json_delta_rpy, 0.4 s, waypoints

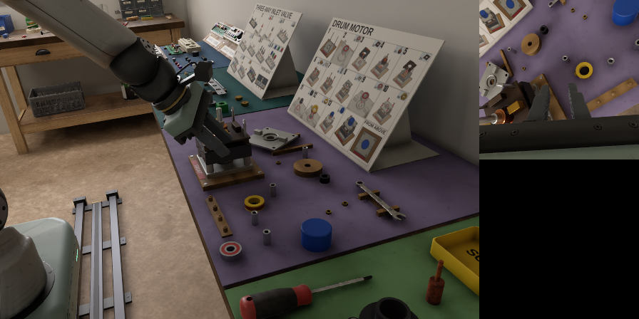R 454 98 126, 61 0 -79, -41 -86 -31, 27. Camera 300 -566 442, 24 86 -46, 95 -30 -7

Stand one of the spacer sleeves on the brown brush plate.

{"arm": {"position": {"x": 10.5, "y": -73.8, "z": -32.0}, "rotation": {"roll": 6.2, "pitch": 17.7, "yaw": -15.1}}}
